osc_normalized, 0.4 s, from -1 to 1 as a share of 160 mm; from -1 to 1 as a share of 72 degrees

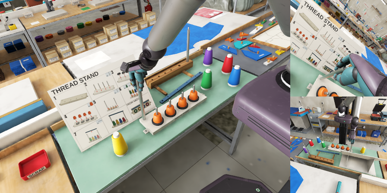R 478 308 220, -1 1 -100, 99 14 -1, 7, tips 15 35 125, 24 58 125, 6 57 125, -10 43 56, -22 42 51. Base. Camera -110 528 690, 71 -29 -64, -46 -88 -11

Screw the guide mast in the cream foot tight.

[0.003, 0.009, 0.013, 0.002, -0.007, -0.567, 1.00, 0.000, 0.000, 0.000, 0.000, 0.000, 0.000, 0.000, 0.000, 0.000, 0.000, 0.000, 0.000, 0.000, 0.000, 0.000, 0.000, 0.000, 0.000]
